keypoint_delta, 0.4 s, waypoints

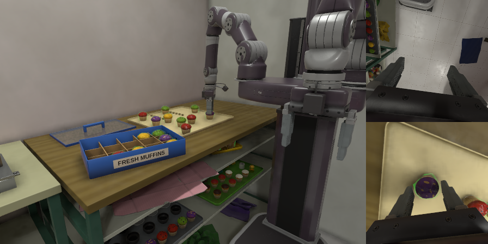R 152 304 1259, 1 100 -1, -26 -1 -97, 60. L 269 185 437, 0 100 0, 72 0 -69, 94. Base. Camera 358, 0 28 96, 100 2 0

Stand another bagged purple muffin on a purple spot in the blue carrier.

R500506499500500501499500501 L500500500 B500500500
